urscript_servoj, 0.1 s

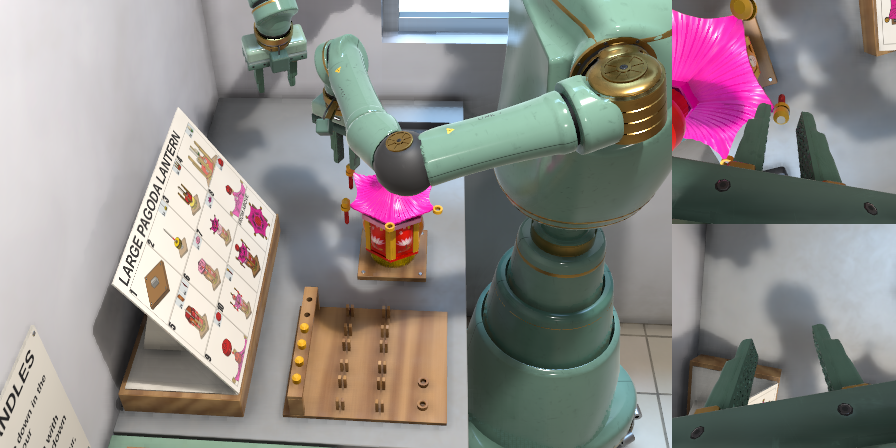R joints 98 27 -102 81 -132 111 96, 538 -199 264, 6 -26 -96, -97 -22 0, 50. L joints 80 8 -88 89 112 -110 -13, 419 -25 204, 0 1 -100, 76 -64 0, 25. Torso joints 420. Base. Camera 474 1182 1220, -2 -72 -70, -100 7 -5
servoj([1.7129, 0.4665, -1.7838, 1.4217, -2.3052, 1.9339, 1.6725]) # right
rq_move(139) # right
servoj([1.4010, 0.1353, -1.5408, 1.5618, 1.9529, -1.9127, -0.2311]) # left
rq_move(198) # left
set_torso([0.420])
set_base([0.000, 0.000, 0.0000])

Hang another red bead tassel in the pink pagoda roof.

servoj([1.7125, 0.4653, -1.7839, 1.4196, -2.3050, 1.9337, 1.6717]) # right
servoj([1.3809, 0.1904, -1.5120, 1.4999, 1.9346, -1.9084, -0.3525]) # left
rq_move(189) # left
set_base([0.000, 0.000, 0.0001])
